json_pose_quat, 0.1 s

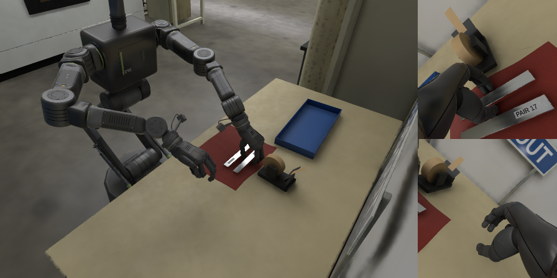R 700 -233 903, 34 6 -94, 93 16 34, 32, tips 16 23 125, 24 70 125, 7 70 125, -10 40 66, -22 39 60. L 729 6 816, -1 0 -100, -100 -1 1, 30, tips 14 -22 125, 24 -67 126, 7 -67 125, -10 -42 57, -22 -40 52. Base. Camera 1105 -717 1592, -48 60 -64, 78 63 0
{"right": {"position": [0.700, -0.233, 0.903], "rotation": [0.112, 0.634, 0.753, 0.135], "gripper": 0.032, "thumb": [0.016, 0.023, 0.125], "index": [0.024, 0.070, 0.125], "middle": [0.007, 0.070, 0.125], "ring": [-0.010, 0.040, 0.066], "little": [-0.022, 0.039, 0.060]}, "left": {"position": [0.729, 0.006, 0.816], "rotation": [0.002, 0.712, -0.702, -0.005], "gripper": 0.030, "thumb": [0.014, -0.022, 0.125], "index": [0.024, -0.067, 0.126], "middle": [0.007, -0.067, 0.125], "ring": [-0.010, -0.042, 0.057], "little": [-0.022, -0.040, 0.052]}, "base": [0.000, 0.000, 0.000]}

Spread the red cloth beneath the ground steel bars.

{"right": {"position": [0.699, -0.233, 0.904], "thumb": [0.015, 0.023, 0.125], "little": [-0.021, 0.039, 0.059]}, "left": {"position": [0.730, 0.011, 0.829], "rotation": [0.006, 0.712, -0.702, 0.003], "gripper": 0.035, "thumb": [0.015, -0.019, 0.125], "index": [0.024, -0.073, 0.126], "middle": [0.006, -0.072, 0.125], "ring": [-0.010, -0.041, 0.061], "little": [-0.022, -0.039, 0.055]}}
